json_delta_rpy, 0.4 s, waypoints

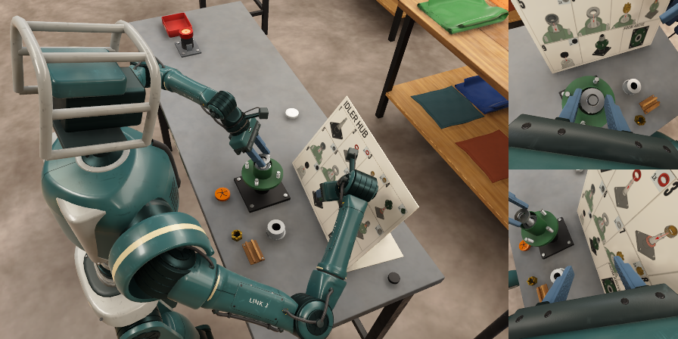R 540 -131 186, 20 52 -83, 93 -36 0, 72. L 451 91 158, 40 -41 -82, -71 -70 0, 41. Base. Camera -2 -623 1108, 33 55 -77, 87 -49 1

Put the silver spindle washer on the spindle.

{"right": {"position": {"x": -0.3, "y": 0.4, "z": 0.2}}, "left": {"position": {"x": -0.1, "y": -0.3, "z": -12.3}, "rotation": {"roll": -0.1, "pitch": -0.1, "yaw": 0.0}, "grip": 0.28}, "base": {"forward": -0.2, "left": 0.1, "turn_left": 0.0}}
